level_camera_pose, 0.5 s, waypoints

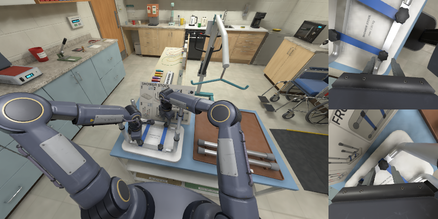R 14 610 489, 0 100 0, 60 0 -80, 45. L -149 609 350, 0 100 0, 10 0 -99, 45. Base. Camera 727, 0 71 70, 100 0 0
R504652372500600500560500420045 L463652337500600500510500401045 B500500500

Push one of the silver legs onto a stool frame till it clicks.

R506645362500600497574498433045 L458642327485598509507510401045
